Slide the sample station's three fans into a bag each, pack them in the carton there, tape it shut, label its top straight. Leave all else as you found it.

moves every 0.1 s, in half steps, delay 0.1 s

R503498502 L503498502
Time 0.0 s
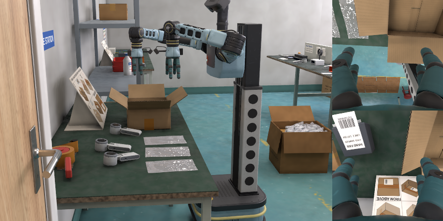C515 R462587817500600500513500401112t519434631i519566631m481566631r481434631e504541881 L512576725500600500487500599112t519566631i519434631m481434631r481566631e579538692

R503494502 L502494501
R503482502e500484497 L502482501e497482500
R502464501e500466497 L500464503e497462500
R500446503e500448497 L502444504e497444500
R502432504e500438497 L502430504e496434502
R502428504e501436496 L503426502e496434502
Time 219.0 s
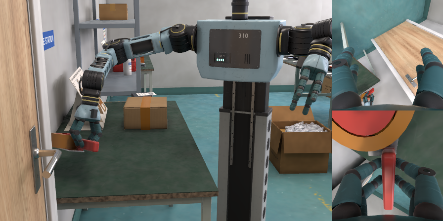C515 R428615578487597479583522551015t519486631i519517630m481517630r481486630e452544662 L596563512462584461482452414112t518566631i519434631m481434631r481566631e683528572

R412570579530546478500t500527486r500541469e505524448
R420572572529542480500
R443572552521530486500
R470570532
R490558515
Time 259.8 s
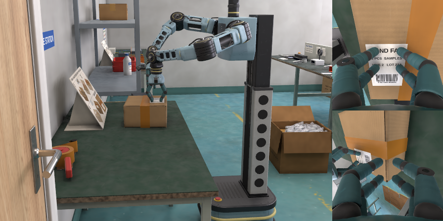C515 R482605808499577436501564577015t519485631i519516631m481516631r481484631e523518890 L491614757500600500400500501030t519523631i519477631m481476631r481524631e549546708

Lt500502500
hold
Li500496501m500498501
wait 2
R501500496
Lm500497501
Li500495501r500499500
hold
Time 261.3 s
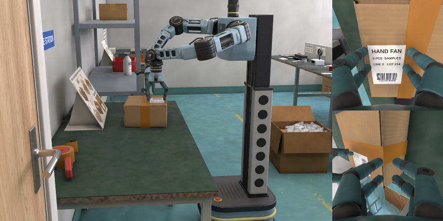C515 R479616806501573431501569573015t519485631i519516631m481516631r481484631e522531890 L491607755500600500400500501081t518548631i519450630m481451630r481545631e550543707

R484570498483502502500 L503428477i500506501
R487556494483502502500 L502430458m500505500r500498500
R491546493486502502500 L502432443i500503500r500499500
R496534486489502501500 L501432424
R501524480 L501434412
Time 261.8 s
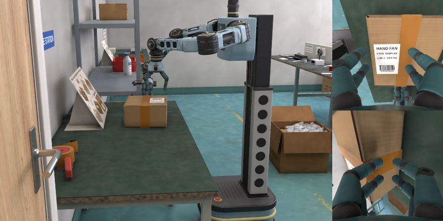C515 R476627805500565424501576565015t519485631i519516631m481516631r481484631e524547888 L491593747500600500400500501071t518543631i519457631m481457631r481543631e553537702

R503514474 L501436396
R502508471 L500438388
R504504470 L502448394
R503500467t500499501 L501458412
R503500464t500497501r500497501 L502474443
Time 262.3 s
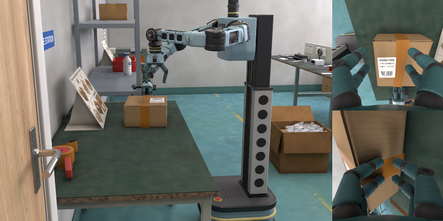C515 R476629800499564423501577564014t519486630i519516631m481516631r481487630e524550883 L490582727500600501400500501070t518543631i519457631m481457631r481543631e561533696

R501498463 L502488468
R503498461t499496501r500496501
R501498463r500495502
R504498472t500497502
R504498482r500495502
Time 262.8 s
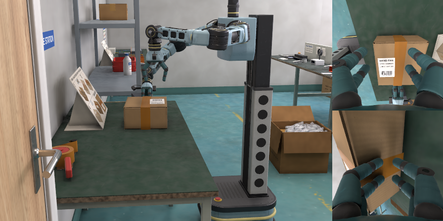C515 R475629793499564423501577564016t518484631i519516631m481516631r481485631e523551878 L490581723500600500400500501070t518543631i519457631m481457631r481543631e562533695

Rt500498501
hold
Rr500495501
hold
R503496502t500492500i500506500m500506500r500489501
R503486522t500478499i500517500m500518500r500475500
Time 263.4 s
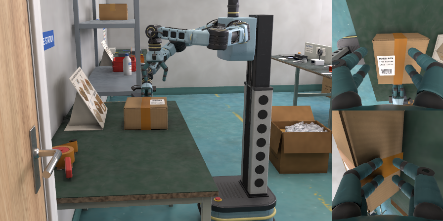C515 R475629792499564423501577564017t518483632i519516631m481516631r481484631e523551877 L490581723500600500400500501070t518543631i519457631m481457631r481543631e562533695

R504474547t500473498i500518500m500519500r500470499e496470540
R510452561502500501500t501476498i500514500m500514500r500472498
R518432565503500500500t500491499r500484498
R527410557506498499500t500504501r500502500
R536392549507498498500t500509501r500510501
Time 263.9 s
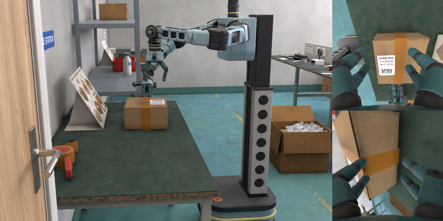C515 R477622801498565424501576565063t519456630i519535631m481535631r481453630e523541889 L490581723500600500400500501070t518543631i519457631m481457631r481543631e562533695

R540380539508498499500
R544376535508498499500
R545374533508498499500r500503500
R544380532508498499500e531386532
R533412523507500498500e525416520
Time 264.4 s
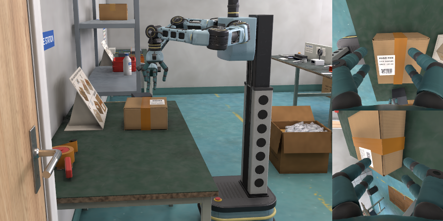C515 R484599808498569428501572569055t519464631i519535631m481535631r481464631e526518900 L490581723500600500400500501070t518543631i519457631m481457631r481543631e562533696

R520448513
hold
hold
L502498501
hold
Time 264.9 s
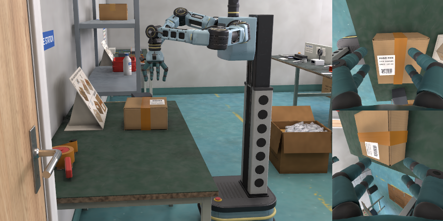C515 R487590810499571429501571571055t519464631i519535631m481535631r481464631e529511901 L490581723500600500400500501070t518543631i519457631m481457631r481543631e562532696

hold
hold
R503498502
R503498505
hold
hold
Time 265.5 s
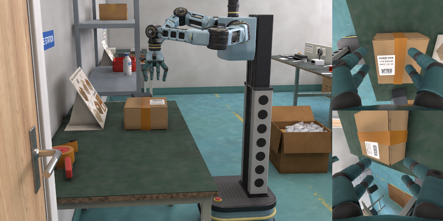C515 R487590811499571429501571571055t519464631i519535631m481535631r481464631e529511901 L490581723500600500400500501070t518543631i519457631m481457631r481543631e562532695

hold
hold
hold
hold
hold
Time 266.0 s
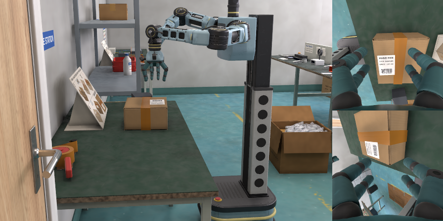C515 R487590811499571429501571571055t519464631i519535631m481535631r481464631e529511901 L490581723500600500400500501070t518543631i519457631m481457631r481543631e562532695

hold
hold
hold
hold
hold
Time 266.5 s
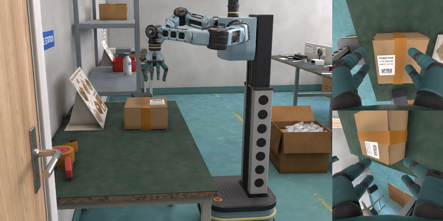C515 R487590811499571429501571571055t519464631i519535631m481535631r481464631e529511901 L490581723500600500400500501070t518543631i519457631m481457631r481543631e562532695

done
